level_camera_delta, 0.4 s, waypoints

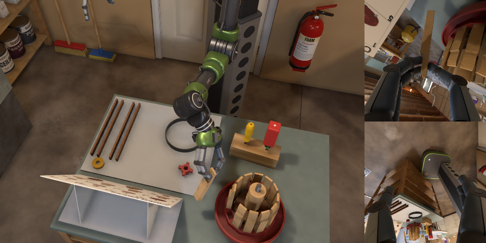R -395 1002 1430, 29 95 -11, 67 -12 73, 126, tips 0 -75 146, 12 74 147, -12 74 147. L 92 998 547, 5 61 -79, 87 36 33, 6, tips 0 12 144, 12 -12 146, -12 -11 146. Base. Camera 1233, 0 80 60, 100 0 0

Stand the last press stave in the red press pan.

R500500499i500500500 L554530437511515467494t500490496i500507497m500508497 B500500500
